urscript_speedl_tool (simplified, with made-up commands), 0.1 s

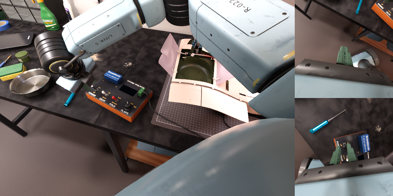R -208 376 376, -3 90 44, 49 -37 79, 20. L -358 320 137, -6 90 42, 100 9 -4, 0. Camera 1320, 0 77 64, 100 0 0

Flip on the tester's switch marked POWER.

right: speedl(in_tool([-0.006, -0.002, 0.042, -0.03, -0.04, -0.02]), a=5)
right: rq_move(209)
left: speedl(in_tool([0.000, 0.000, 0.000, 0.00, 0.00, 0.00]), a=5)
left: rq_move(243)
